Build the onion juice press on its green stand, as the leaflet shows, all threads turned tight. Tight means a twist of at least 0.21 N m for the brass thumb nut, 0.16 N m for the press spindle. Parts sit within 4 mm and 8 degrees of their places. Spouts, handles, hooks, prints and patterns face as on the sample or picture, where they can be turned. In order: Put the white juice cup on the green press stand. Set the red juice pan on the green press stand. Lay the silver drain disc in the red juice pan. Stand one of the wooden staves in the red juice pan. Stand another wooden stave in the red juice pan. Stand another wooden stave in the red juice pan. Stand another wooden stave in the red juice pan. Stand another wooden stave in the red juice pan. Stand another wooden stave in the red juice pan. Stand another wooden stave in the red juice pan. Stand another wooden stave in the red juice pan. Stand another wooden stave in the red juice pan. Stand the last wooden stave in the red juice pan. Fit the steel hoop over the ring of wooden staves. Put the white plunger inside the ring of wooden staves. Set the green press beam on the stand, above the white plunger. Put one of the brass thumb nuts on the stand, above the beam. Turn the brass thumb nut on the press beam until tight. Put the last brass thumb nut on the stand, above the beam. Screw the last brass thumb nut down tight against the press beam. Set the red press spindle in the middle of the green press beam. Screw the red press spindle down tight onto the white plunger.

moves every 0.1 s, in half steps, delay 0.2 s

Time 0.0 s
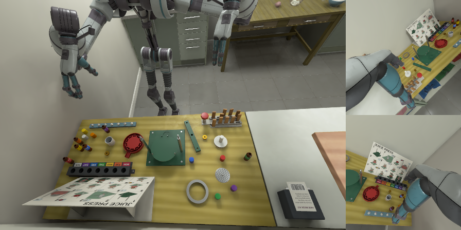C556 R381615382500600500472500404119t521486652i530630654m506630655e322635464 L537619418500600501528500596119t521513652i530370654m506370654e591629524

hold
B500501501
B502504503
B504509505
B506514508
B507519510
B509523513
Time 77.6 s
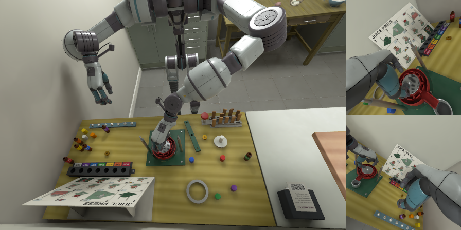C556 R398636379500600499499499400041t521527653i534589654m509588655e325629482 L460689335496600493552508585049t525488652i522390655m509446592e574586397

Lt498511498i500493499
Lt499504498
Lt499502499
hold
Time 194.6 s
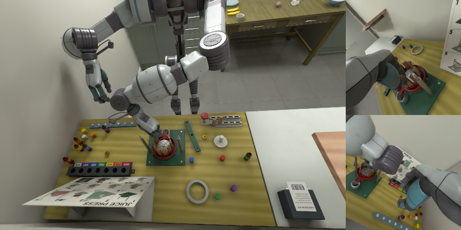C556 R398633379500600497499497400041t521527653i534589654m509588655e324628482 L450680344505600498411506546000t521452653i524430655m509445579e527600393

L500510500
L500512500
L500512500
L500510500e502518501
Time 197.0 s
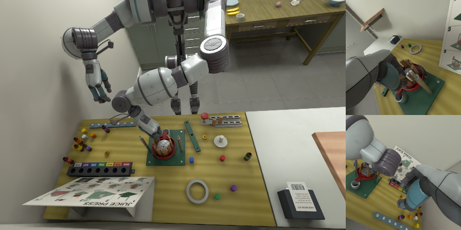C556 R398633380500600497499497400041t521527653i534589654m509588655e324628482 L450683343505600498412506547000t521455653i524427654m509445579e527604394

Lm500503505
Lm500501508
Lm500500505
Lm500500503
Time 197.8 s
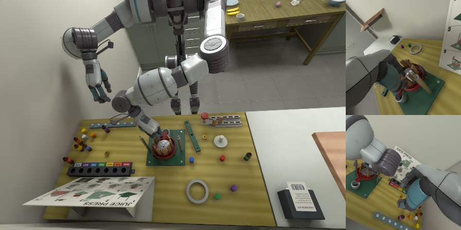C556 R398633379500600497499497400041t521527653i534589654m509588655e324628482 L450682343505600498412506547005t521461653i524423654m509447589e527603394

L536468532500514500500e552440493
L563486553500522500500m500499502e587446495
L582508567501530502500e611470498
L591522572503534503500e624484504
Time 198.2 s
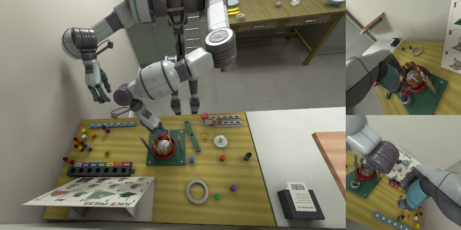C556 R397633379500600497499497400041t521527653i534589654m509588655e324628482 L456677349505600496417506555007t521462653i523422654m509447591e538594392

R502500499 L596528569504534501500m499499501e624490511
L598524561504536501500e624488519
L603524554504536501500
L607524547504536501500e639506538
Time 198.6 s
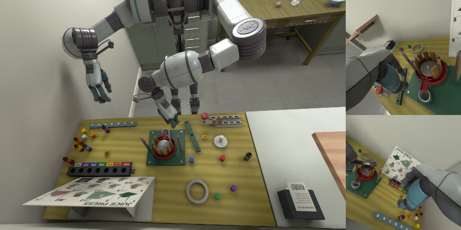C556 R398633379500600497499497400041t521527653i534589654m509588655e324628482 L479682365502600496436504577008t521462653i523422654m508445593e564590395

L612522536502536501500e642504549
L617522529502536501500e640494561
L616520523504536501500e639486571
L611520519504534501500e633488580
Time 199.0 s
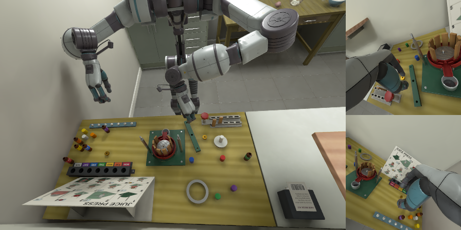C556 R398633379500600497499497400041t521527653i534589654m509588655e324628482 L503687373501600497459503591008t521462653i523422654m508445593e594590405

L606520515502532501500e623492585
L595514510502528501500e606492584
L581514508502524501500e586496576
L563510505502518501500e564498563
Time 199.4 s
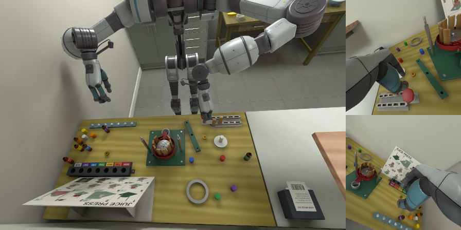C556 R398633380500600497499497400041t521527653i534589654m509588655e324628482 L525691376500600499481501598008t521462653i523422654m508445593e620588422

L546506501502512501500e544496547
L527504500500508500500
hold
L502500499
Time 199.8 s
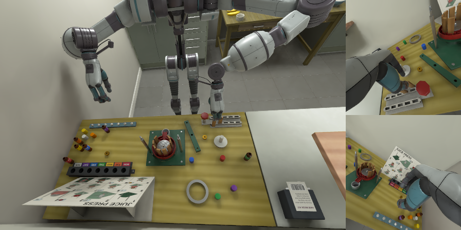C556 R398633380500600497499497400041t521527653i534589654m509588655e324628482 L533692377500600499490501599008t521462653i523422654m508445593e631587433

hold
hold
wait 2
L499498502
hold
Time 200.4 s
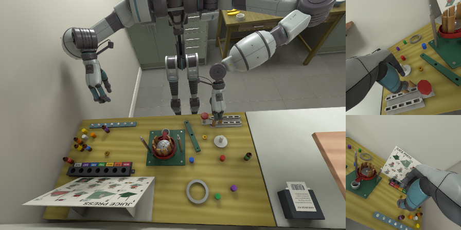C556 R398633379500600497499497400041t521527653i534589654m509588655e324628482 L533692376500600499489501599008t521462653i523422654m508445593e631587433

hold
hold
L502514501502506501500e508520509
L502528499502512501500e516538517
L504538499502512501500
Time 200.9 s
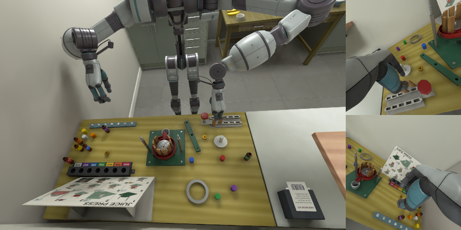C556 R398633379500600497499497400041t521527653i534589654m509588655e324628482 L533692377500600499490501599008t521462653i523422654m508445593e632589434

L502538501500508500500
L499534502
L500526500
L500514500
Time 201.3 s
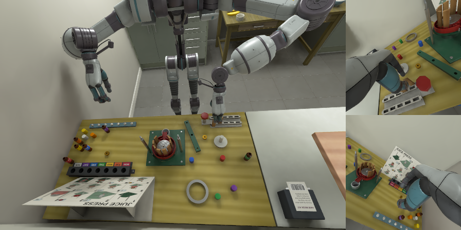C556 R398633379500600497499497400041t521527653i534589654m509588655e324628482 L534701377500600501497499600008t521462653i523422654m508445593e632595435

L500504500
hold
Lt500499500
Lt500496500i500503500
